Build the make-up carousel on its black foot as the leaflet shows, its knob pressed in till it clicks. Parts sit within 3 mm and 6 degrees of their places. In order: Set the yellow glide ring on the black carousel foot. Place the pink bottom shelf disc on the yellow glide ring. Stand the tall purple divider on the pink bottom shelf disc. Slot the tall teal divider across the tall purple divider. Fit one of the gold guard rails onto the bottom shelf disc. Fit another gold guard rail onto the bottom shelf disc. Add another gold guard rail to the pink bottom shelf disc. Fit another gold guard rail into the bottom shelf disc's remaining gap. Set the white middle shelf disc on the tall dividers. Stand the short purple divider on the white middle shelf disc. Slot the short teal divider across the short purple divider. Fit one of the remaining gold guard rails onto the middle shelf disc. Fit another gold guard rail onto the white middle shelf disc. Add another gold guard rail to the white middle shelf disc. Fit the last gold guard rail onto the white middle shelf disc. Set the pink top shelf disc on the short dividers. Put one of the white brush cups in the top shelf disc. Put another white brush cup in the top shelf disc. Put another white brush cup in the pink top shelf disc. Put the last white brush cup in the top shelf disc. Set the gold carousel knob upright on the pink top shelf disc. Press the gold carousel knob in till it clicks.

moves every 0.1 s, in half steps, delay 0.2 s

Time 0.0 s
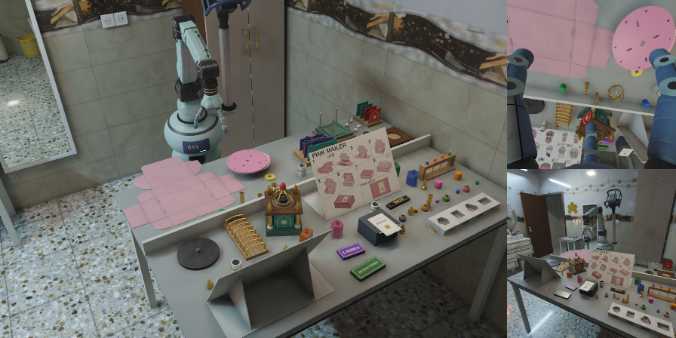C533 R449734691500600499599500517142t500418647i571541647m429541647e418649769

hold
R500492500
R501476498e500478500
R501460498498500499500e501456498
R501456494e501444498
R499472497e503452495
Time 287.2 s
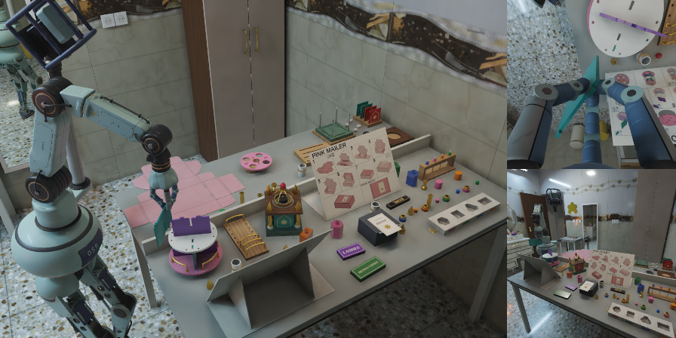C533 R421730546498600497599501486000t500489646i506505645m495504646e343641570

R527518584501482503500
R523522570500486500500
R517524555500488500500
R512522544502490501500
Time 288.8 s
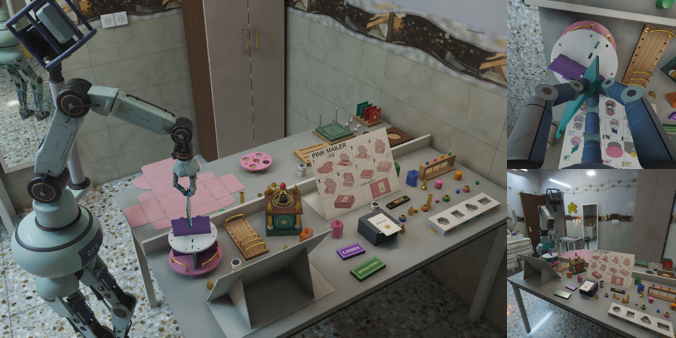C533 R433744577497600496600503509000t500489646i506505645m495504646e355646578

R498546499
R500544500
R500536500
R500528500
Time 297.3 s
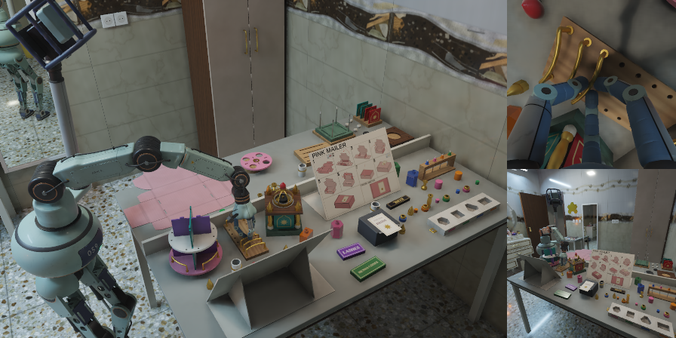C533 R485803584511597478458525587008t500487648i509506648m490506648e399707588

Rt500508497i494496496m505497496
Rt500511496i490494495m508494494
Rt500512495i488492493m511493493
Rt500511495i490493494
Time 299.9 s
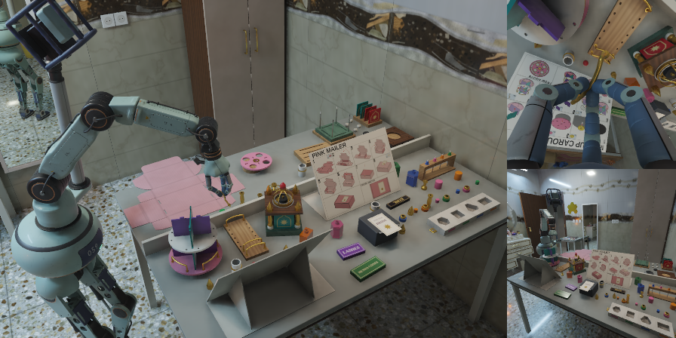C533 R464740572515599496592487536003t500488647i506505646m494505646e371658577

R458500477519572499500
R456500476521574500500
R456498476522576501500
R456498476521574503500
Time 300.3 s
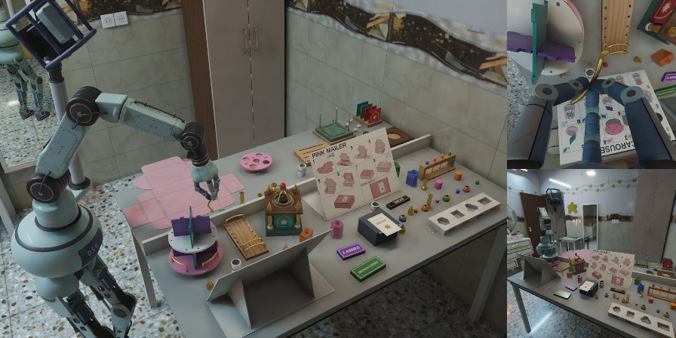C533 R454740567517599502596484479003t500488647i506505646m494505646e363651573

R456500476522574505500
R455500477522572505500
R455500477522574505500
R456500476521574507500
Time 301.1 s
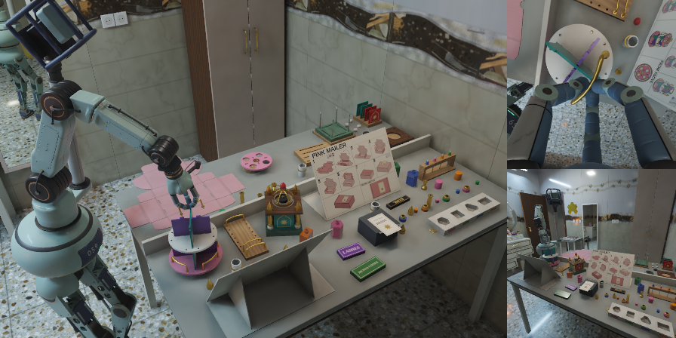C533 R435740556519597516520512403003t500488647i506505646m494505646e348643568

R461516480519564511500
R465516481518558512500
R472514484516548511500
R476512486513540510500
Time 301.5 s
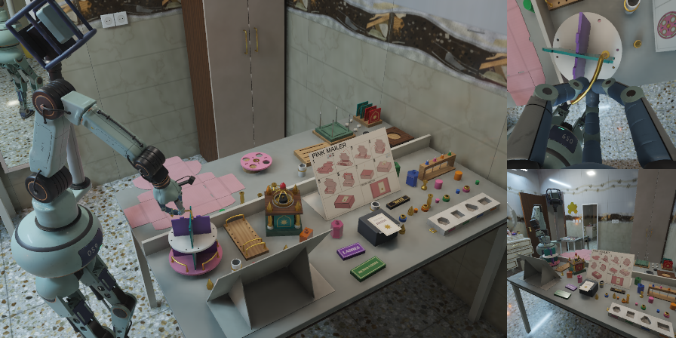C533 R426744551521595522468527409003t500488647i506505646m494505646e343641567

R481510489510530508500
R485508494508524507500
R493504496
hold
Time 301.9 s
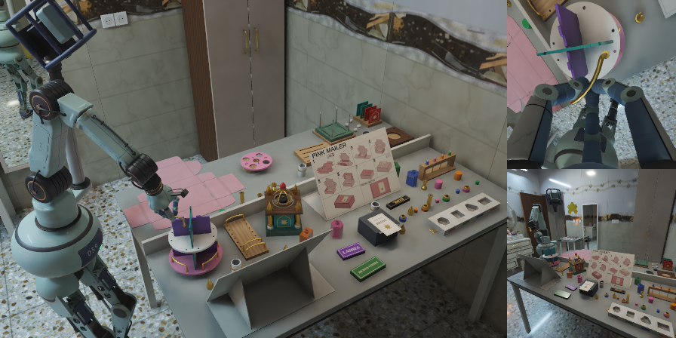C533 R421746549521595525442532425003t500488647i506505646m494505646e342641565

R500500500500500500500
hold
R500504500
R497526501499502497500
R497552501498502495500
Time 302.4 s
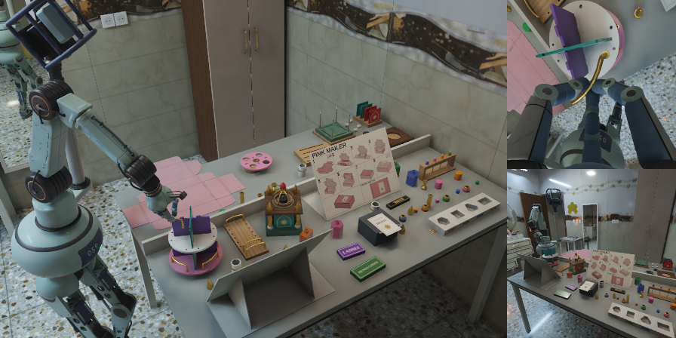C533 R420747548521594525440533427003t500488647i506505646m494505646e341641565

R498566499
R500572500
R500566500
R500556500
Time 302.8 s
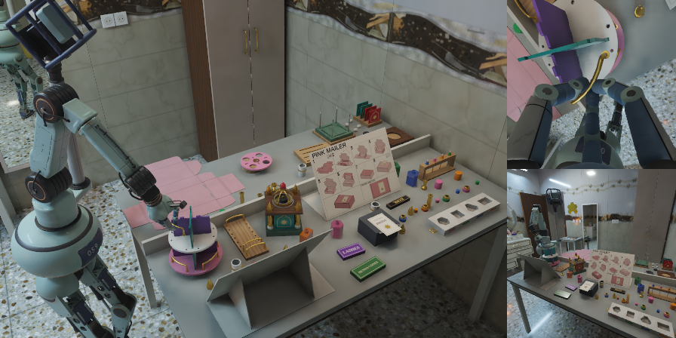C533 R420758548523594525440534428003t500488647i506505646m494505646e345643563

R499542502
R499530502
R500516500498502499500
hold
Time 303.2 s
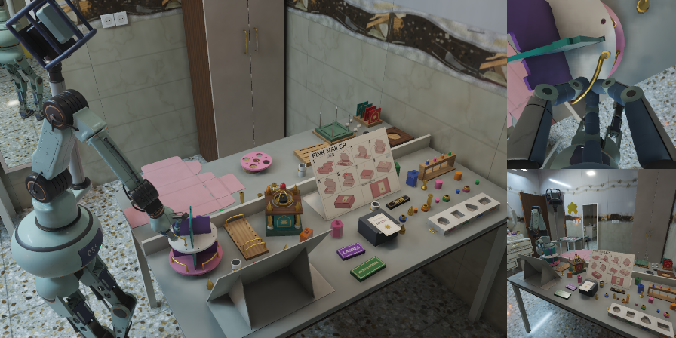C533 R420770548523594525440534428003t500488647i506505646m494505646e352647560

hold
hold
R498502499
R498504499499500502500
R500504500
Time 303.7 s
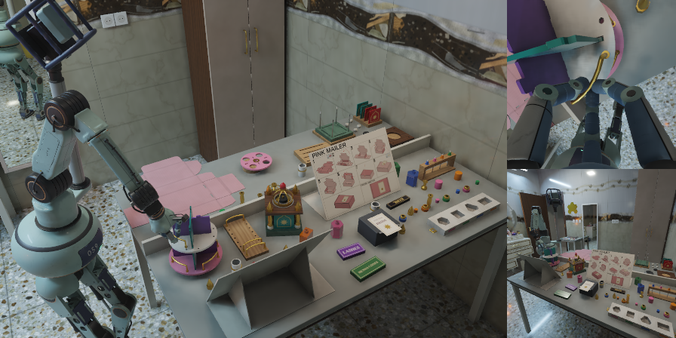C533 R420771548524594524439533428003t500488647i506505646m494505646e353648559

hold
hold
hold
R500502500
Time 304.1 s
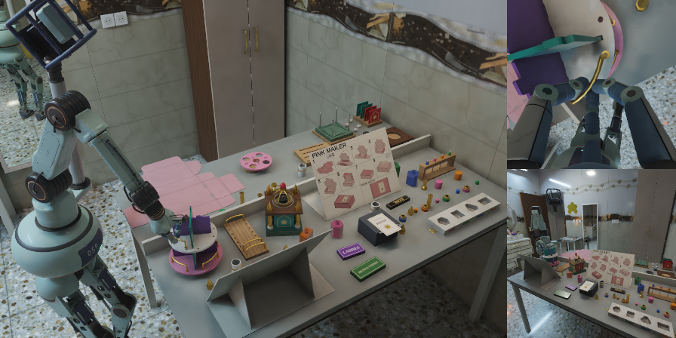C533 R420772548523594523439533428003t500488647i506505646m494505646e354648559

R500504500
R500506500
R500506500
R500508500
R500508500
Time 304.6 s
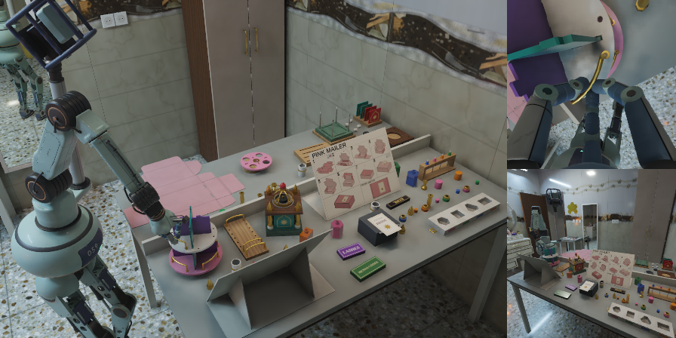C533 R420773548523594523439533428003t500488647i506505646m494505646e354648559

R500506500
R500506500
R500506500
R500498500
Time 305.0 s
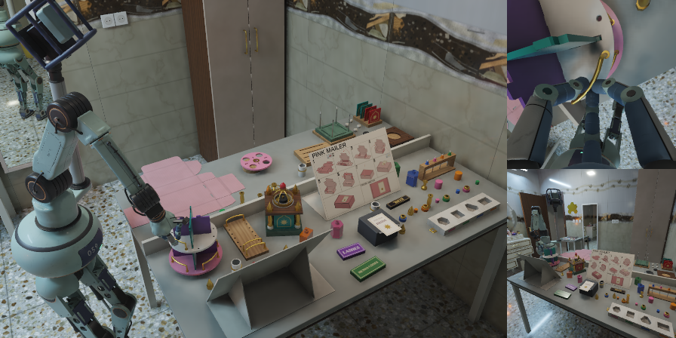C533 R420774548523594523439533428003t500488647i506505646m494505646e355649559

R500498500
hold
hold
hold
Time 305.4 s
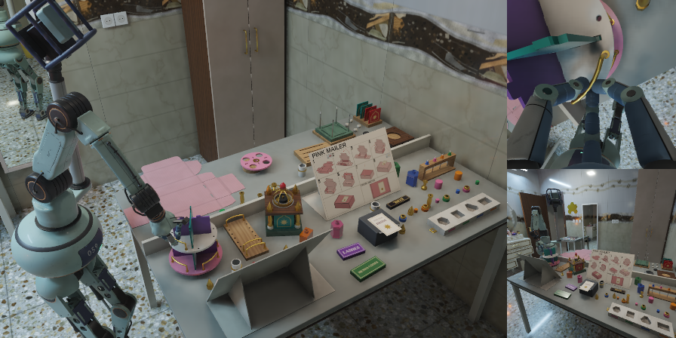C533 R420774548523594523439533428003t500488647i506505646m494505646e355649559

hold
Rt500510495m509493494
Rt500506496i495496496m505496496
Rt500499498i503500499m497500499
Rt500496499i508503500m492503500
Rt500496500i509503501m491503501
Rt500496500i508503501m492503501
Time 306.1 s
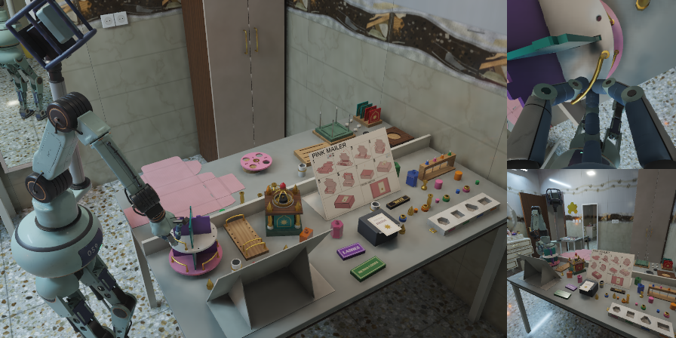C533 R420774548523594523439533428004t500487647i507505646m493506646e355649559

Rt500498501i503502501m497501501
R498500499
R497502498t500501500i499500500
hold
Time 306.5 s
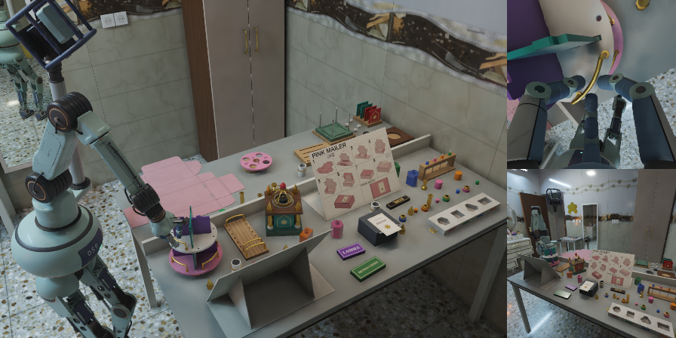C533 R420774548523594523439533428019t500482646i515509646m485509647e355649559

hold
R500494500
R500472500
R500442500498498499500
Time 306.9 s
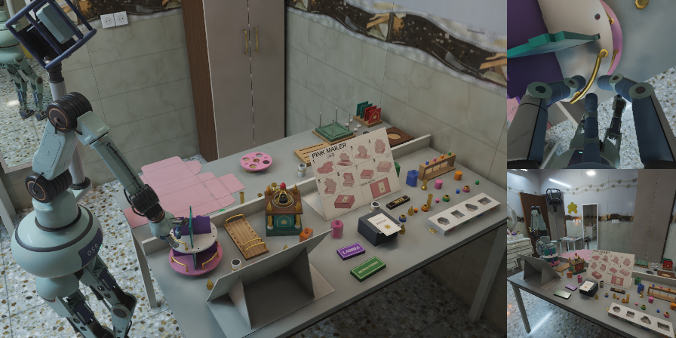C533 R420774548523594523439533428018t500483647i515509646m485508647e355649558

R502410501497492498500
R503396502495482497500
R505426503488460493500
R511462504479438488500
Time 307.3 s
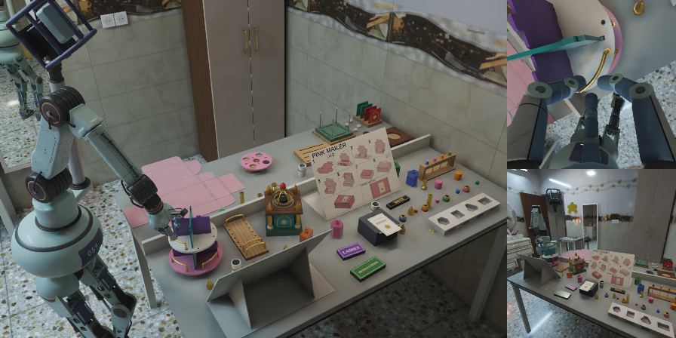C533 R420762548523595523441532426018t500483646i515509646m485508647e348644562

R513488505475430488500
R515494506475428488500
R512498507478428490500
R510498506477426492500
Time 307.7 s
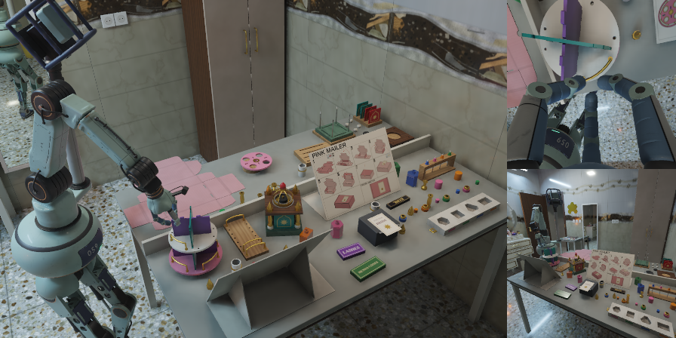C533 R422751549522596518479523405018t500483646i515509646m485508647e343641566

R513498505477428492500
R514496508477426492500
R514498508476428494500
R513498505477428496500
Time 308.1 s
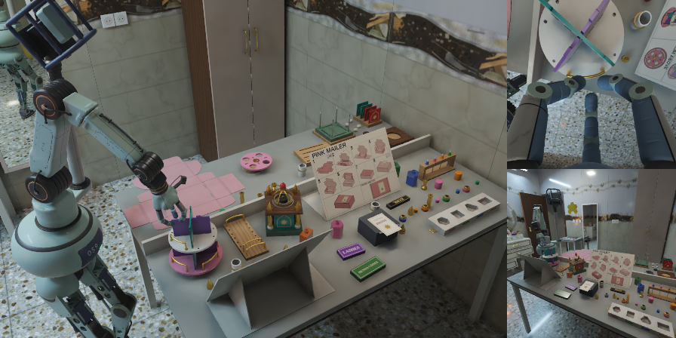C533 R424751550520597512534505406018t500483646i515509646m485508647e344642567

R515496506479426497500
R515496506479426497500
R516498509478426499500
R516498509479428500500
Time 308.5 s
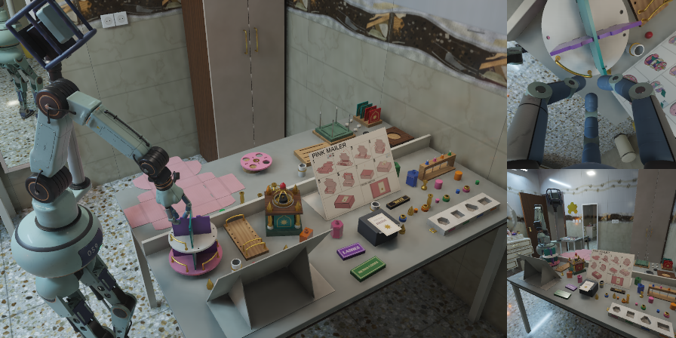C533 R427750551519598506579489439018t500483646i515509646m485508647e345642568

R518496508478426502500
R518496508478426502500
R520496509480426503500
R520498509481426505500
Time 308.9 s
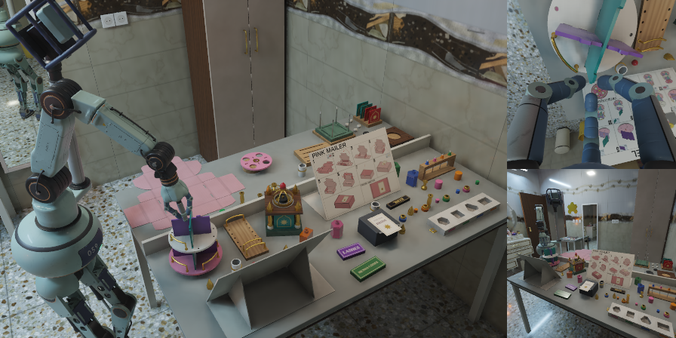C533 R431749553517599500598483493018t500483646i515509646m485508647e348643570

R522500510480426507500
R524500511480428507500
R525500512482428508500
R527500513482428511500
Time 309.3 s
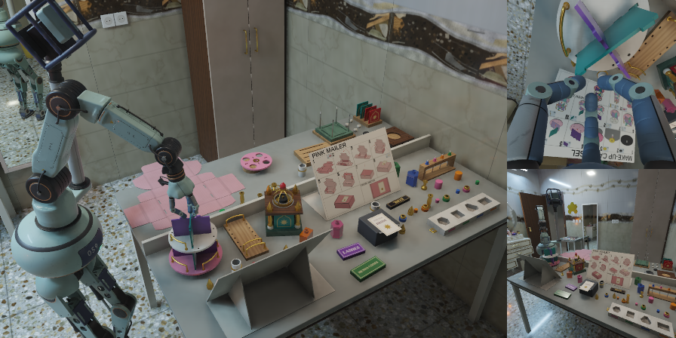C533 R435749555516599494586490550018t500483646i515509646m485508647e351644571

R531500515482428511500
R535500515482426511500
R542500519482424513500
R550502521483426514500
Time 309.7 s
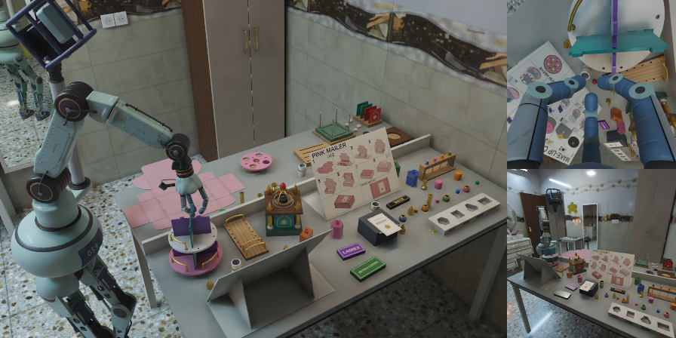C533 R441749558513598487547505588018t500483646i515509646m485508647e356647573

R567502528484428516500
R585502536484430516500
R603516546487444511500
R611532548491460509500
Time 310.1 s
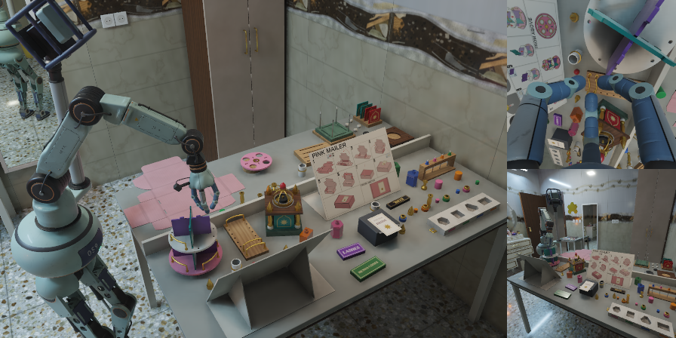C533 R453749563511598481490520598018t500483646i515509646m485508647e366654576

R605558545495478504500
R593580538499490502500
R572590531
R550588521
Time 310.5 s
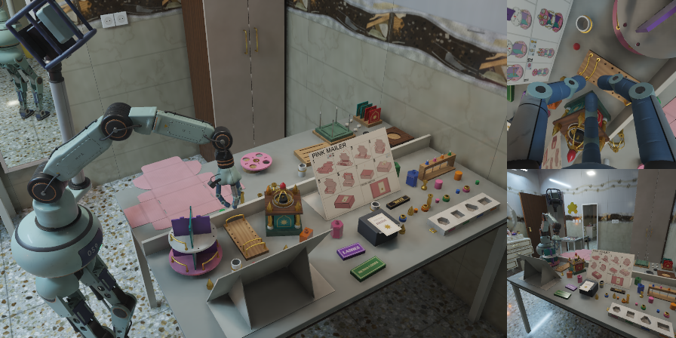C533 R475755573510597477459525588018t500483646i515509646m485508647e385674582

R526582510
R512574502
R504558500
R500546500499500497500
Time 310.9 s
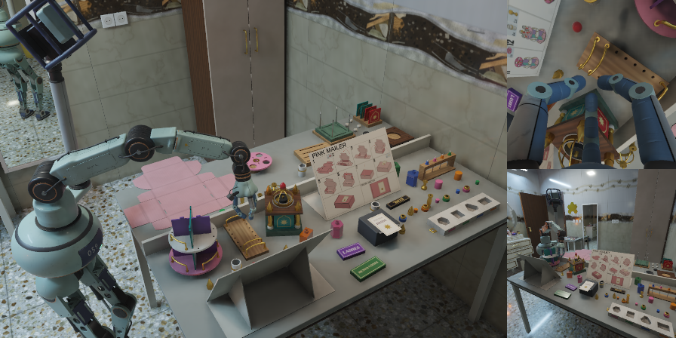C533 R487775578510597478457524587018t500483646i515509646m485508647e396696585

R500524500
hold
hold
R499520497
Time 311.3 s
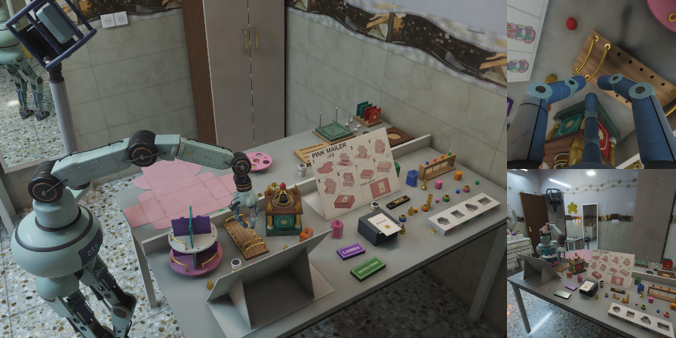C533 R488785578511597477458525587018t500483646i515509646m485508647e398700585

R499542497
R501552498502500501500
R503554499
R499552497
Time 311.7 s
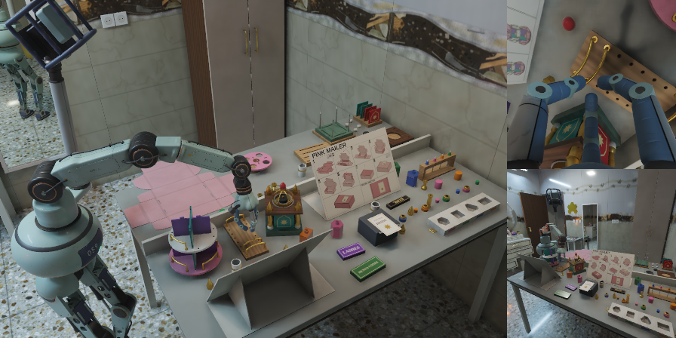C533 R487789578511597477458525587018t500483646i515509646m485508647e398702585

R499544497
R501532498
R501526498
hold
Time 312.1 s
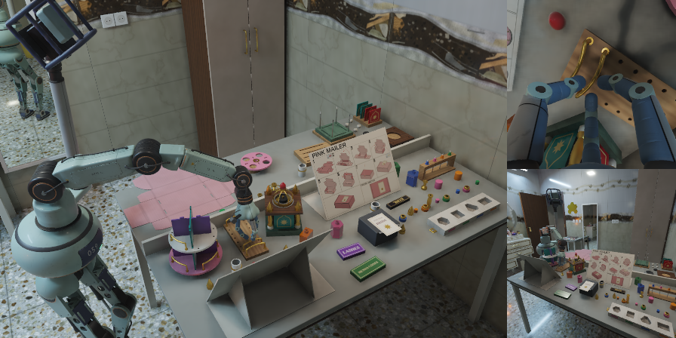C533 R488800578511597478457524587018t500483646i515509646m485508647e400709585

R500504500
hold
hold
hold
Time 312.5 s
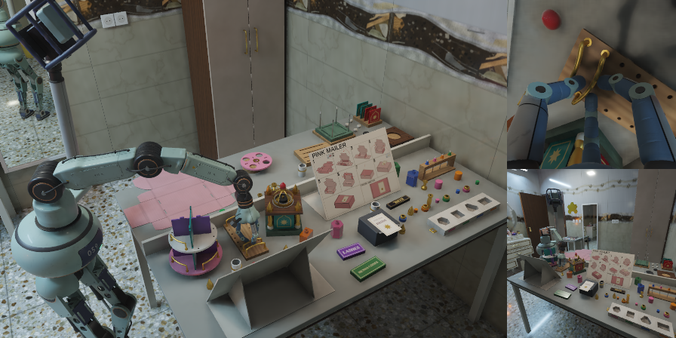C533 R488803577511597478458524587018t500483646i515509646m485508647e400711585

Rt500505500i496498500m505497500
hold
Rt500505500i496497500m505497499
Rt500501500i496497500m506497499
Ri496497500m501499499
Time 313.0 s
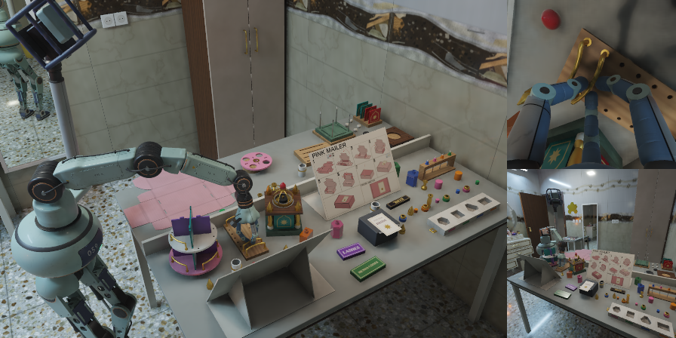C533 R488803577511597478457524587011t500487647i512507647m488507647e400711585

Ri495497500
Rt500500499i495496499
Rt500502499i498498499m501499500
Rt500506497i495496496m505497497
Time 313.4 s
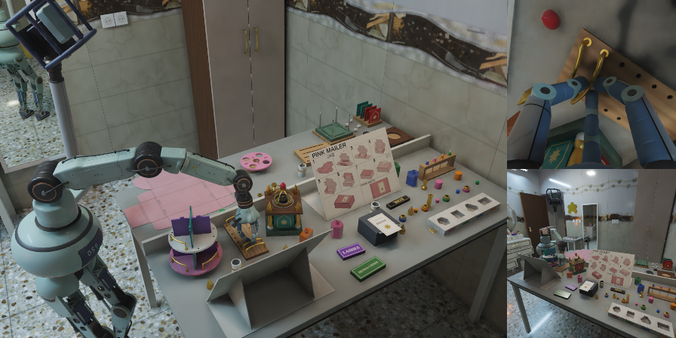C533 R488803577511597478458524587008t500486647i508506648m490506647e400711585

Rt500509496i491494494m509494495
Rt500510496i490493493m511493494
Rt500510496
hold
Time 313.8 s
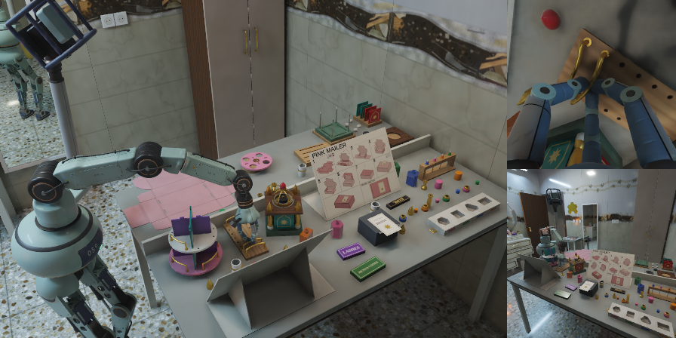C533 R488803577511597478458524587004t500487646i506505646m493505645e400711585

hold
R500472500
R500442500500502500500
R500410500503508499500
R500392500505518498500
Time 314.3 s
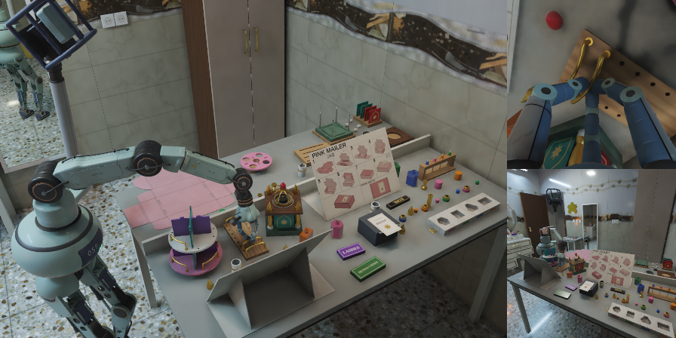C533 R488799577511597478458525587003t500487647i506505646m493505645e400710585

R499374497508534498500
R494376494510548499500
R482392488514562499500
R471408479514570499500
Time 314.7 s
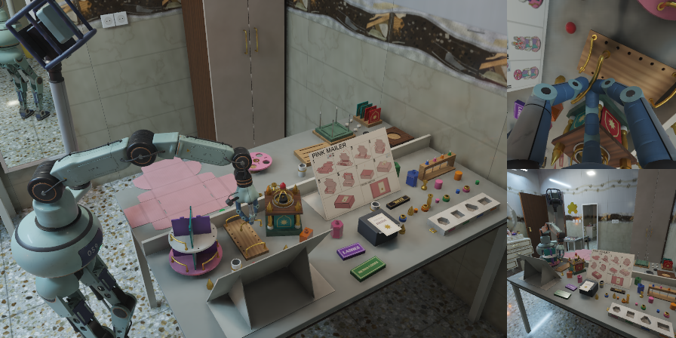C533 R487775577509598481476521595003t500487647i506505646m493505645e397698584

R464422473513572501500
R463426472512576502500
R460430473511576504500
R461434471510576506500
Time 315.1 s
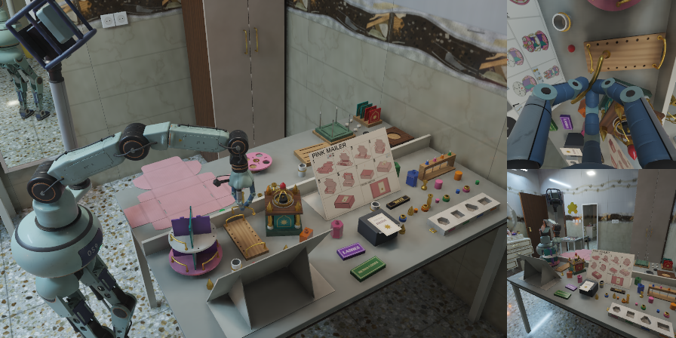C533 R481755573502599489528510596003t500487647i506505646m493505645e394689580

R461446471510574508500
R461460471507574508500
R458478472506576510500
R458494472505574512500
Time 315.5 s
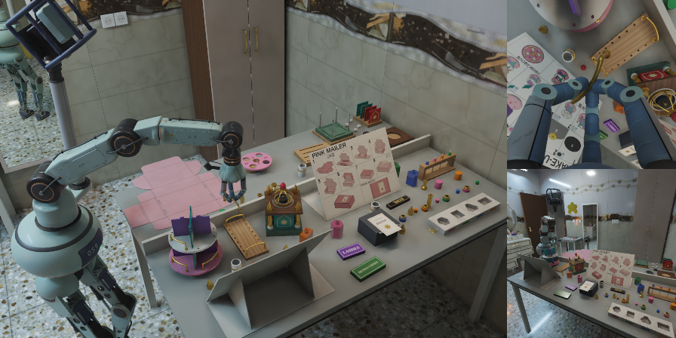C533 R472742567494600498575506566003t500487647i506505646m493505645e390682574

R459500470503574515500
R459504470502574517500
R461510471500572516500
R460516473499568518500
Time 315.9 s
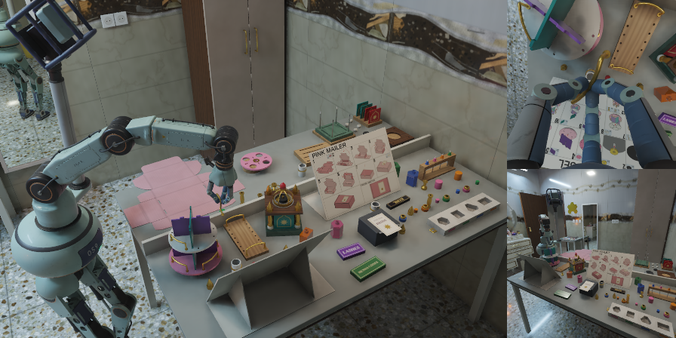C533 R463740560486599507598513515003t500487647i506505646m493505645e386677569

R464518475499564518500
R468518475497558517500
R474516481497548514500
R477512483497540514500
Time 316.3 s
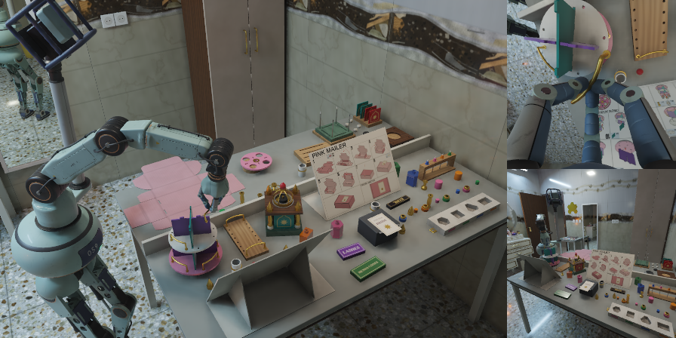C533 R454744555479596516590525466003t500487647i506505646m493505645e383674563

R482510488499530511500
R486508492498522508500
R493504496497512505500
R498500499499504502500
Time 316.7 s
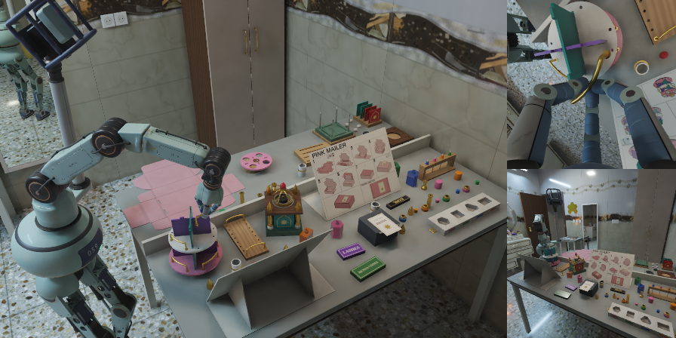C533 R450746551476595521574532441003t500487647i506505646m493505645e382673560

hold
hold
R501526498503498502500
R504554497504496505500
R504570497
